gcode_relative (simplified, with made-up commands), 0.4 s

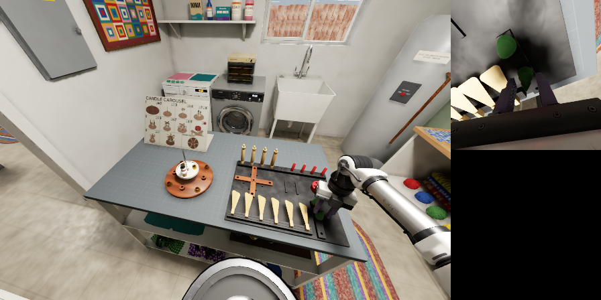R 598 -285 885, -18 5 -98, -26 -97 0, 35. Base. Camera 252 18 1440, 73 16 -66, 21 -98 0

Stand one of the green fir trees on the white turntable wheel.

G91 G1 X0.0 Y0.0 Z0.0 A0.1 B0.1 C0.0 S0.0
